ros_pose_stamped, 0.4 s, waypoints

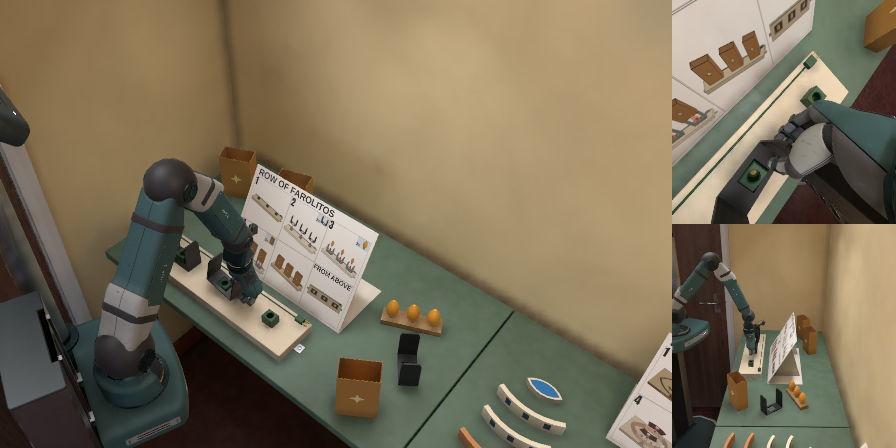R 385 258 75, -23 56 -80, 30 -74 -60, 22, tips 14 26 124, 23 63 125, 6 63 125. Base. Camera 42 -846 1451, 35 61 -70, 88 -48 2
pose: {position: {x: 0.3853, y: 0.2577, z: 0.0748}, orientation: {x: -0.931, y: -0.181, z: 0.061, w: 0.311}}
gripper: {position: 0.0218}
thumb: {thumb_x: 0.0136, thumb_y: 0.0265, thumb_z: 0.1245}
index: {index_x: 0.0234, index_y: 0.0632, index_z: 0.1249}
middle: {middle_x: 0.0059, middle_y: 0.0634, middle_z: 0.1249}
base: {forward: 0.0000, left: 0.0000, turn_left: 0.000}

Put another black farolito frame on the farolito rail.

pose: {position: {x: 0.3850, y: 0.2587, z: 0.0721}, orientation: {x: -0.931, y: -0.181, z: 0.060, w: 0.311}}
gripper: {position: 0.0446}
thumb: {thumb_x: 0.0161, thumb_y: 0.0151, thumb_z: 0.1243}
index: {index_x: 0.0234, index_y: 0.0740, index_z: 0.1256}
middle: {middle_x: 0.0058, middle_y: 0.0743, middle_z: 0.1256}
